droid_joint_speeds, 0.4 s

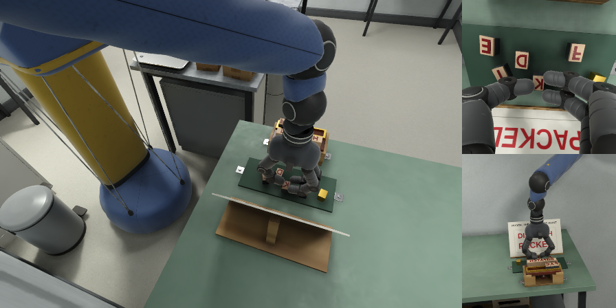R joints 96 12 -120 76 -64 12 141, 880 -13 30, 0 0 -100, 97 25 0, 11, tips 0 -18 159, 15 15 160, -15 15 160. Torso joints 757. Base. Camera 989 -376 589, -40 51 -76, 82 57 -5

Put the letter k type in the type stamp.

[0.09, 0.00, -0.03, 0.11, 0.01, -0.04, 0.03, 1.00, 0.000, 0.006, 0.000, 0.000, -0.003, -0.002, 0.000, -0.003, -0.002, -0.001, 0.000, 0.000, 0.000]
